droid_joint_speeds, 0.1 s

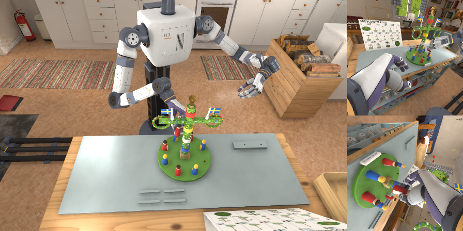R joints 18 25 -24 129 14 -80 -48, 536 -172 161, 65 -42 -63, 43 89 -16, 19, tips 15 29 124, 24 63 126, 6 62 125, -11 42 57, -22 41 51. L joints 23 50 -10 100 104 -75 0, 493 229 215, -30 -65 -70, -84 53 -13, 36, tips 15 -21 125, 24 -73 125, 6 -72 125, -10 -40 66, -22 -39 59. Torso joints 736. Base. Camera 1055 -495 891, -60 34 -72, 45 89 4

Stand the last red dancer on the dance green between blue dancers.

[0.30, -0.44, -0.42, -0.41, -0.38, -0.02, 0.10, 0.97, 0.000, 0.000, 0.000, 0.000, 0.000, 0.000, 0.000, 0.000, 0.000, 0.000, 0.000, 0.000, 0.000, 0.000, 0.000, 0.00, 0.00, 0.00, 0.00, 0.00, 0.00, 0.00, 0.63, 0.000, 0.000, 0.000, 0.000, 0.000, 0.000, 0.000, 0.000, 0.000, 0.000, 0.000, 0.000, 0.000, 0.000, 0.000, 0.000, 0.000, 0.000, 0.00]
